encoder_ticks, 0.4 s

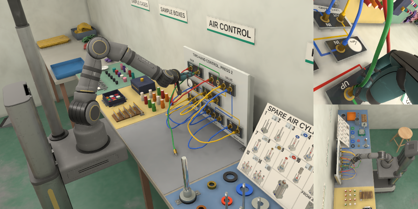R joints -38 28 -46 114 -54 -54 -52, 614 74 273, 99 -4 -10, 0 94 -35, 7, tips 13 29 104, 18 48 106, 4 48 105. Torso joints 581. Base. Camera -88 -1128 881, 34 81 -48, 89 -44 -12
1618,2364,1528,3344,1432,1435,1452,7,13,29,104,18,48,106,4,48,105,581,0,0,2048

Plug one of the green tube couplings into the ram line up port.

1627,2379,1531,3322,1429,1434,1467,0,14,39,101,17,40,103,4,44,103,581,0,0,2048
